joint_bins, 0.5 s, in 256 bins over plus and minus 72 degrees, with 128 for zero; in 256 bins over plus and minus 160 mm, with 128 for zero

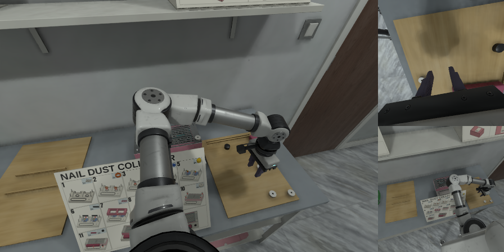R joints -6 99 102 112 86 76 -21, 543 -342 96, 0 1 -100, 99 10 0, 38. Torso joints 677. Base. Camera 250 -17 672, 70 -15 -70, -21 -98 0

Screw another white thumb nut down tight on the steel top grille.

140 127 130 128 130 126 81 88 128 128 128 128
